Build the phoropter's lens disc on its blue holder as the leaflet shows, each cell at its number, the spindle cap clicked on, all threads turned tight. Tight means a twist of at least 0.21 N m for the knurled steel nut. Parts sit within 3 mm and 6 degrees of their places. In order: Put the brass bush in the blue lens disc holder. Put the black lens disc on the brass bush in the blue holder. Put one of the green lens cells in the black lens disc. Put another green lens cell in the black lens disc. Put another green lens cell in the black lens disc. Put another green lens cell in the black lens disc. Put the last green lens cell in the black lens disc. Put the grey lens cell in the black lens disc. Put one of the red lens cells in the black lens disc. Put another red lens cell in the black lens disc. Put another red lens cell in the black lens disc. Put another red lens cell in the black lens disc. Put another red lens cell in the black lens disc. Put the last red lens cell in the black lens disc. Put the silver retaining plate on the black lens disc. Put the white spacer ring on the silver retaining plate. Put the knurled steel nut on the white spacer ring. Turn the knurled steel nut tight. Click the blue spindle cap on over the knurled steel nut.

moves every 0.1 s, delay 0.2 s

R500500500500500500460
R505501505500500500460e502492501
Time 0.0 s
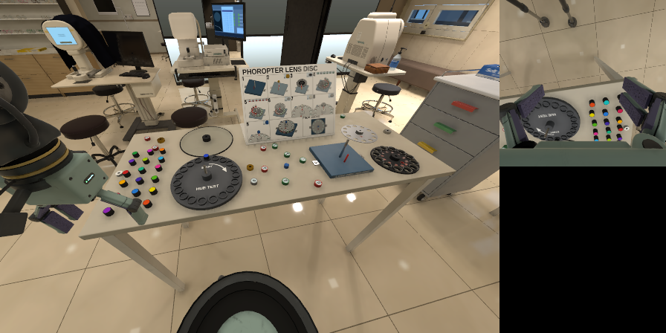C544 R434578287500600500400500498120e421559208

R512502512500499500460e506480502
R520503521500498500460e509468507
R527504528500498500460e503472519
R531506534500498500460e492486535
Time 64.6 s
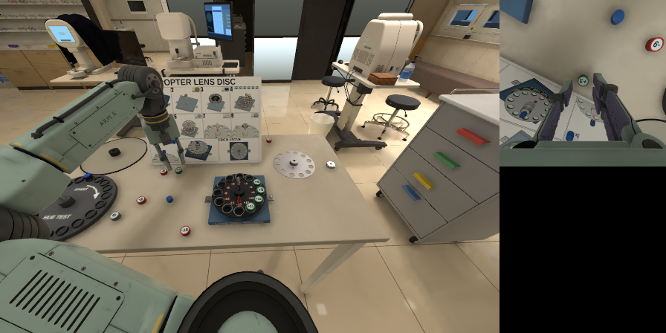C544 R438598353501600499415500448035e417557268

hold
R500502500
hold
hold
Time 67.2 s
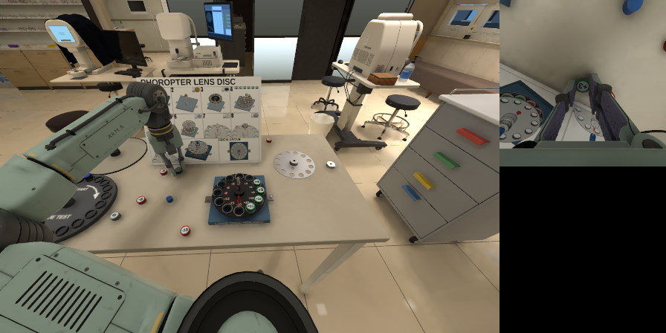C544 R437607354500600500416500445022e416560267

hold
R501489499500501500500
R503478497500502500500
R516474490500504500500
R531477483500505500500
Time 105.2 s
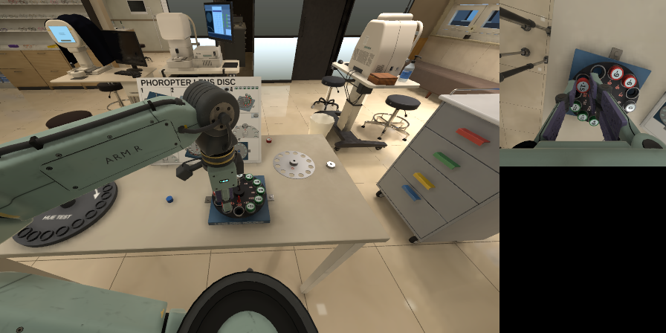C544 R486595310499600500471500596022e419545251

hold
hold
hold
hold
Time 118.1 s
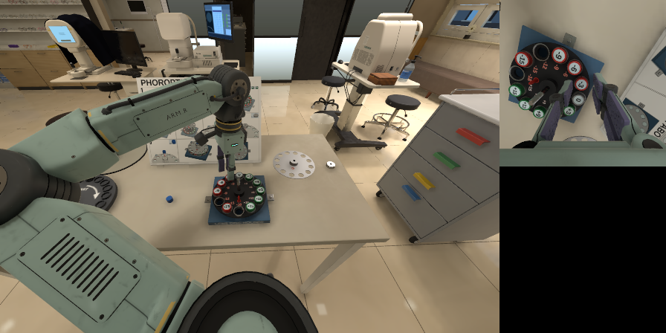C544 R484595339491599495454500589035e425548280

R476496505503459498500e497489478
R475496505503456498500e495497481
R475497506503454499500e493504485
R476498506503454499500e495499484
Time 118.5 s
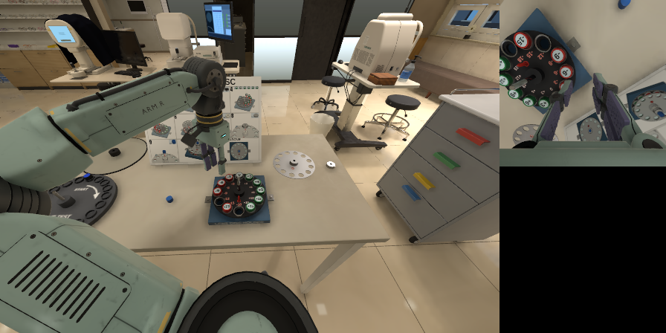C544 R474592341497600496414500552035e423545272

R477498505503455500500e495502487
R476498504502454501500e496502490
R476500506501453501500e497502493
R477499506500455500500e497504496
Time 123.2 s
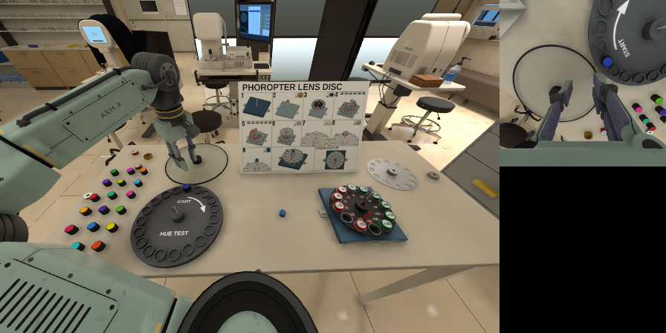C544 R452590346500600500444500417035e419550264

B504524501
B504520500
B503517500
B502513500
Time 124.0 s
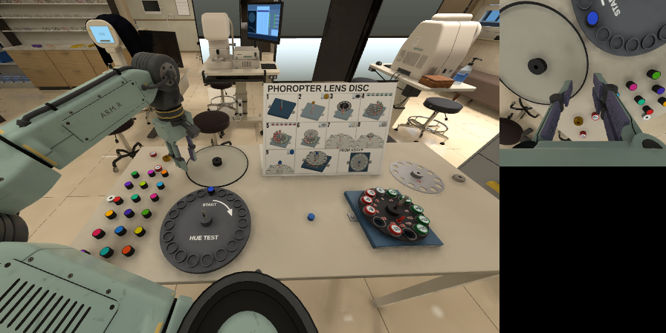C544 R452590346500600500444500417035e419550264

hold
hold
R493498503500508500500
R484496507500517500500
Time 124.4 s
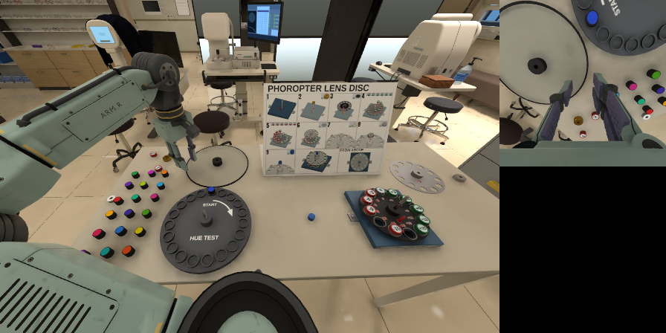C544 R452590346500600500444500417035e419550264

R476495512500527500500
R470495515500534500500e499510511
R467494516500539500500e501506512
R465493516500542501500e504497509
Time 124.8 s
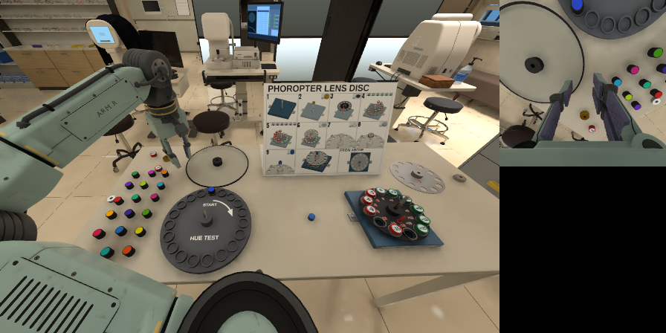C544 R446589349500600500426500433035e418553266

R465492517500543501500e505496509
R465491517501543501500e505498513
R470494515501538501500e504502514
R475496511500533501500e503504512
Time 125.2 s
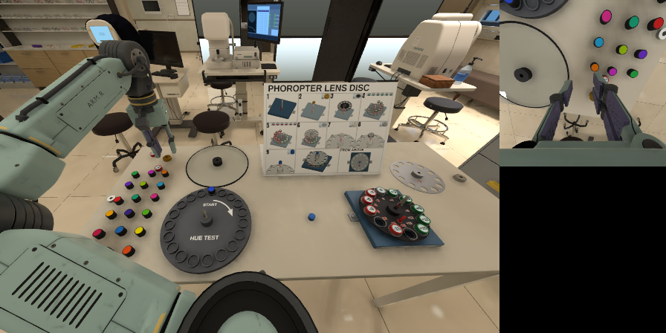C544 R431586356500600500401500487035e419553271

R484497508500524501500e503502509
R491498505500516501500
R496498502
R498499501501503500500
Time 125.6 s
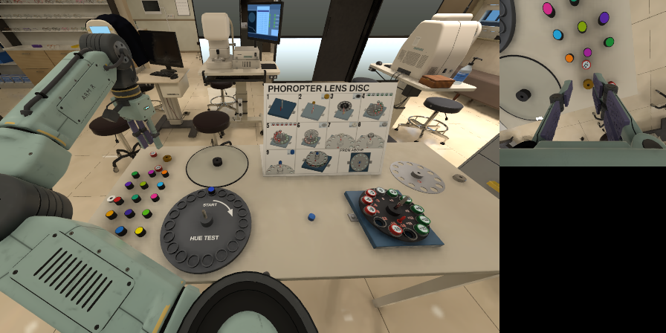C544 R421584361501600500406501534035e421554276

hold
hold
R499511497
R498523494e493505488
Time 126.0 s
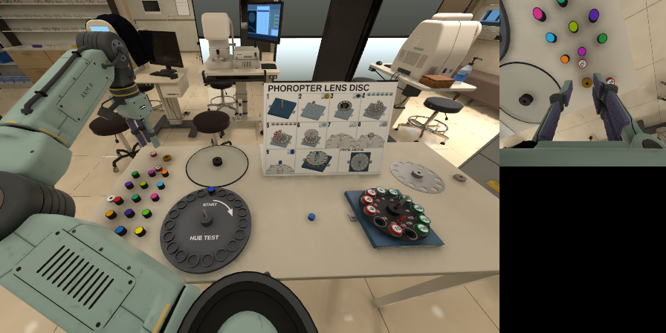C544 R420583361500600500409500541035e421554277

R496532491e492503483
R496533491e492506484
R497527493500500500500
R498519495
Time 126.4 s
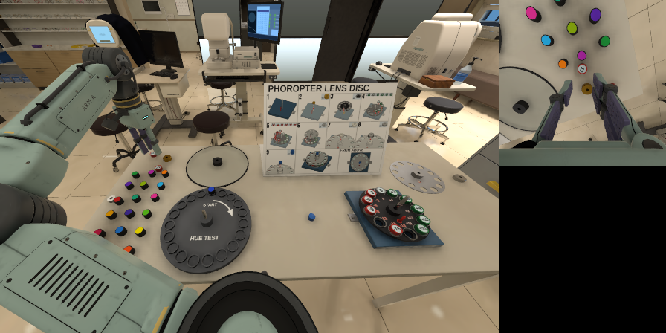C544 R419592359500600500409500541035e419556272

R500510498
R500507499
hold
R500502500
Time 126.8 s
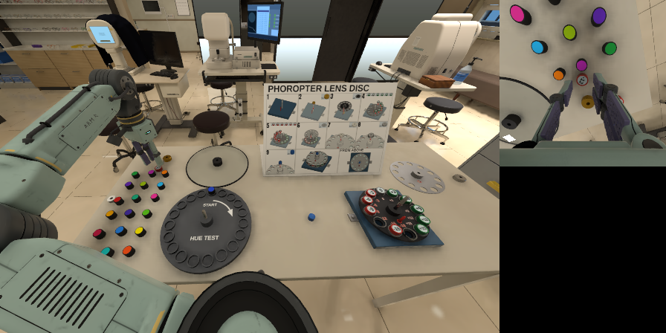C544 R418600357500600500409500541035e417560269

hold
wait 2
R500505500
R500510500
R500511500
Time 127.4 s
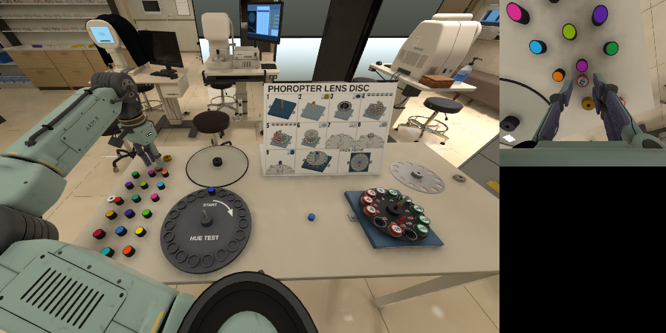C544 R418602357500600500409500541035e416561269

R500509500
R500507500
R500504500
hold
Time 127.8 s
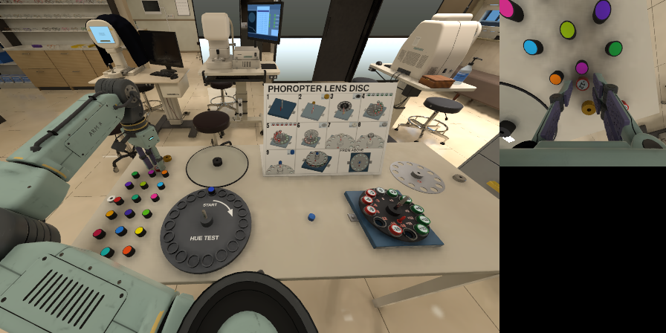C544 R418606357500600500409500541035e416563268

R500500500
hold
hold
R500500500500500500480
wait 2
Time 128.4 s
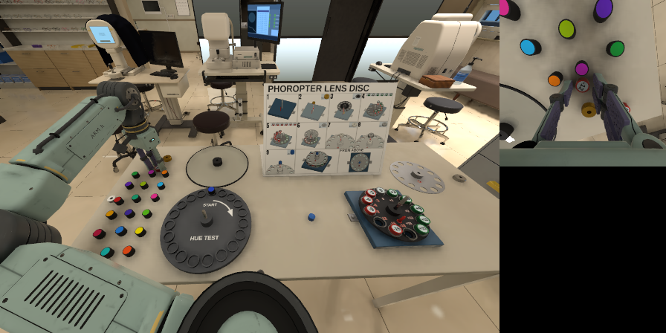C544 R418607357500600500409500541035e415564268

hold
hold
hold
hold
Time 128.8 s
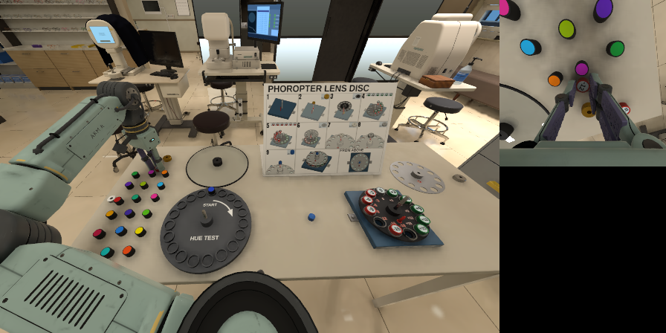C544 R418607357500600500409500541022e415564268

R500500500500500500490
hold
hold
hold
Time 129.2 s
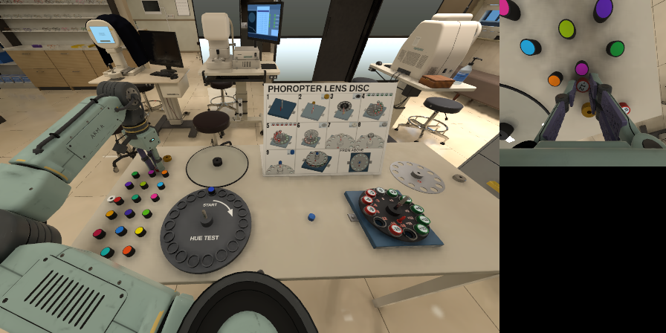C544 R418607357500600500409500541022e415564268

hold
R500489500e503490501
R503478499500499500500
R519475494500498500500
R536480488500497500500
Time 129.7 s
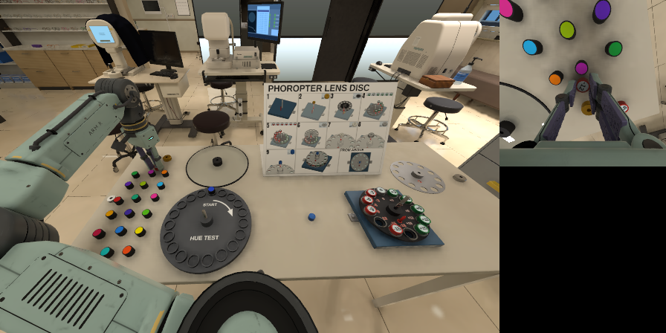C544 R418603357500600500409500541022e416562268

R547485484499496500500e501488491
R550489482499494499500e502487492
R554491482499493499500e503487494
R554493482499492499500e504487497
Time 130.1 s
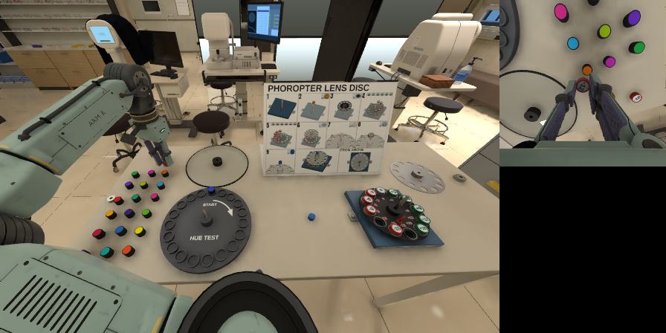C544 R433596352499600500407499536022e417557266

R554493482500492499500
R554494482500492499500
R553495482499492499500e507486504
R554496482499492499500e509483506
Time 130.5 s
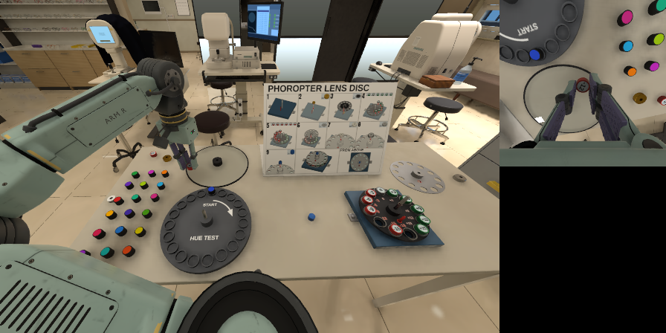C544 R456593344499600501403499525022e418551264

R554496482500492499500e507493514
R554497483500492499500e506499520
R554498483499492499500e509496522
R555497482499492499500e511498528
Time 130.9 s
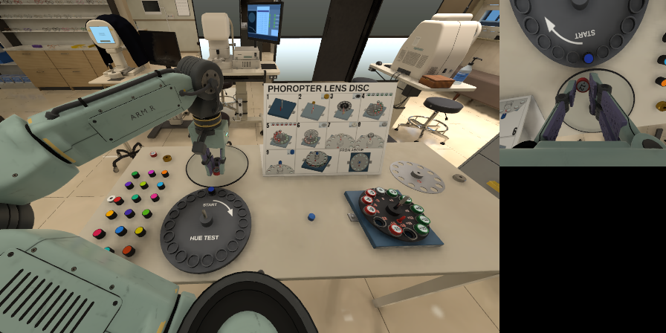C544 R479591336499600500401499514022e422546267

R555497482500492499500e514498531
R553498483500493499500e516501535
R555498482500493499500e520503540
R555498482500492499500e525502542
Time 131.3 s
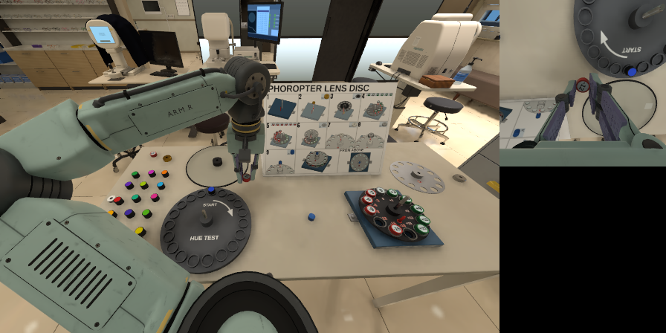C544 R502590329499600500400499502022e427544278

R555499482500492499500e530503544
R554500482499492499500e535504544
R555500482499492499500e540502543
R554500482500492499500e545502541
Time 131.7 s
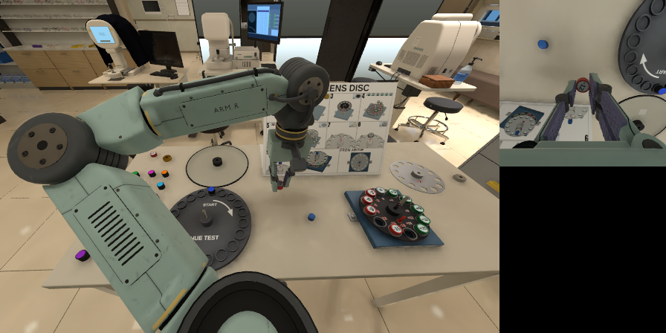C544 R525589321499600500400499491022e437544296

R554500482500492499500e548498535
R553501482500493499500e551500531
R554502482500493499500e555504530
R553503483500492499500e556505526
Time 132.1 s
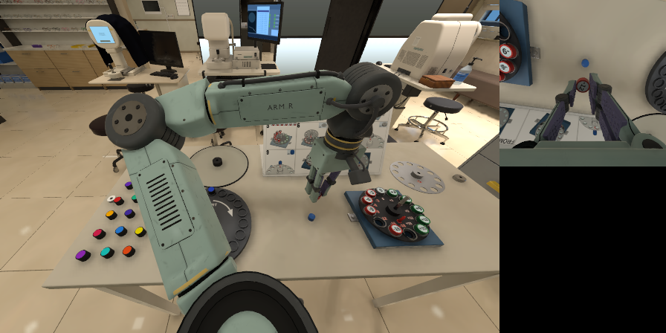C544 R548589313499600500402499479022e457544313

R554504482500492499500e559506522
R551505483500493499500e557506516
R546507485500493499500e549502509
R537509488500494499500
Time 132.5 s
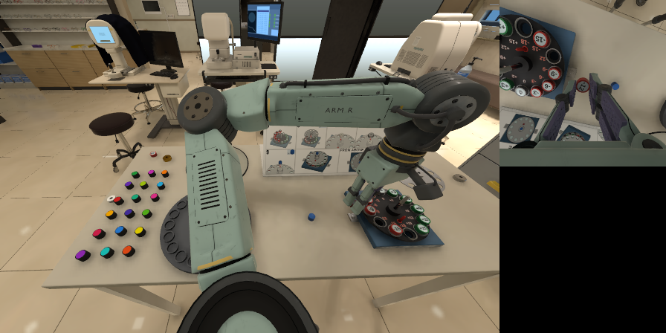C544 R571590305499600500405499468022e481545324

R523511493501496499500
R512511497500497499500
R504509500
R500507501
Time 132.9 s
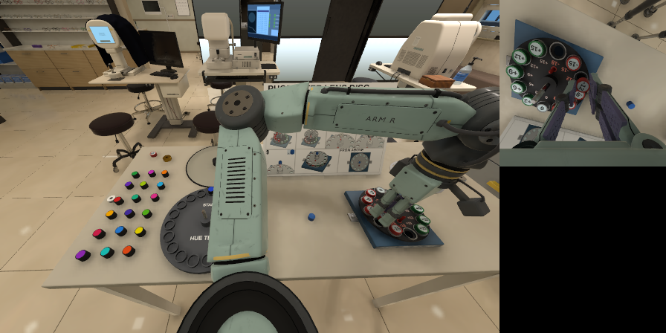C544 R584594300499600500408499461022e498545326

hold
R500502500
hold
hold
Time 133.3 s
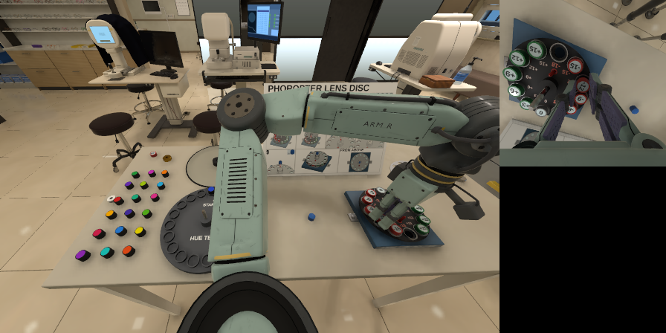C544 R585597300500600499408500460022e499547327

hold
R500501500
R500503499
R500504499
R500503500
R500502500
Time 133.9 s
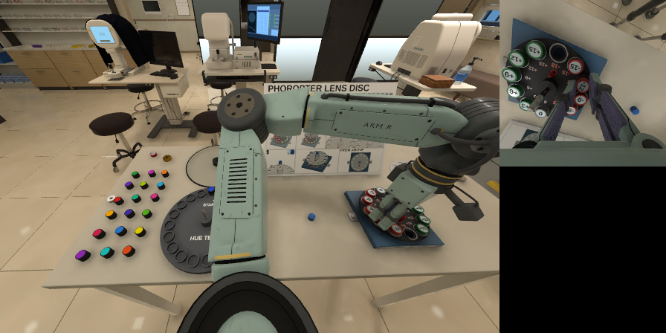C544 R585598300500600499408500460022e499547327

R500502500
hold
hold
hold
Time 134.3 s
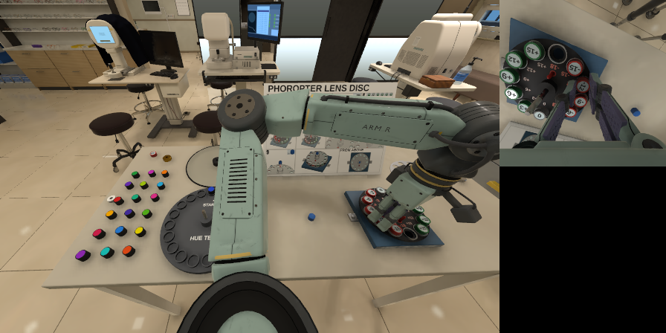C544 R585599300500600500408500460022e499547327

R500500500501500500513
hold
R500500500500500500500
hold
hold
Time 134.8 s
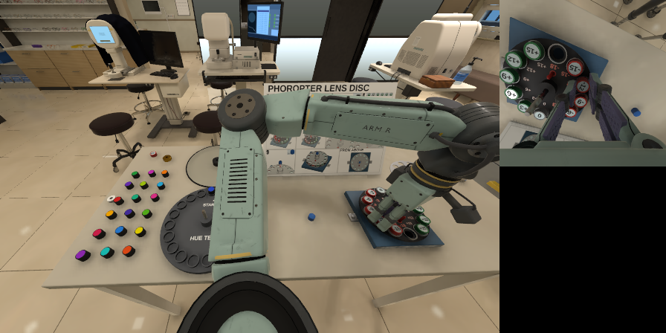C544 R585599300500600500408500460022e499547327

hold
hold
hold
hold
